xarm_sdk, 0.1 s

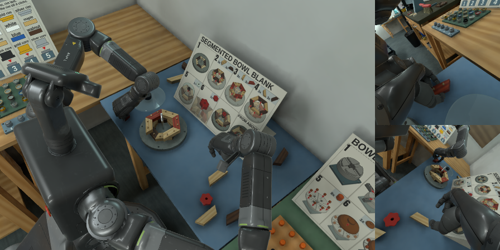R 422 -202 127, 0 0 -100, -3 100 0, 22, tips 15 22 124, 15 73 125, 6 44 74, -10 40 66, -21 39 59. L 304 255 20, 8 27 -96, 98 -21 3, 13, tips 15 -26 124, 15 -66 126, 7 -44 74, -10 -40 66, -21 -39 60. Base. Camera 59 -530 931, 36 50 -79, 80 -59 -1
right.set_servo_cartesian([422.3, -201.6, 127.1, 179.8, 0.1, -178.0])
right.set_gripper_position(192)
right.move_thumb(14.6, 21.5, 124.3)
right.move_index(15.4, 72.6, 125.5)
right.move_middle(6.4, 43.8, 74.4)
right.move_ring(-10.0, 40.3, 66.1)
right.move_little(-21.4, 39.3, 59.2)
left.set_servo_cartesian([303.8, 254.9, 20.2, 178.4, -16.2, 78.3])
left.set_gripper_position(119)
left.move_thumb(15.5, -26.2, 124.1)
left.move_index(15.5, -65.8, 125.6)
left.move_middle(6.5, -43.6, 74.3)
left.move_ring(-10.0, -40.3, 66.0)
left.move_little(-21.4, -38.8, 59.6)
base.move(0.0, 0.0, 0.0)

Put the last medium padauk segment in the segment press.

right.set_gripper_position(191)
right.move_thumb(14.8, 20.9, 124.3)
right.move_index(15.4, 72.5, 125.4)
right.move_middle(6.4, 43.6, 73.8)
right.move_ring(-10.0, 40.3, 65.7)
right.move_little(-21.3, 39.3, 59.3)
left.set_gripper_position(102)
left.move_thumb(15.5, -28.4, 123.6)
left.move_index(15.9, -62.0, 124.7)
left.move_middle(6.5, -43.9, 73.8)
left.move_ring(-10.2, -40.2, 65.1)
left.move_little(-21.0, -39.3, 59.2)
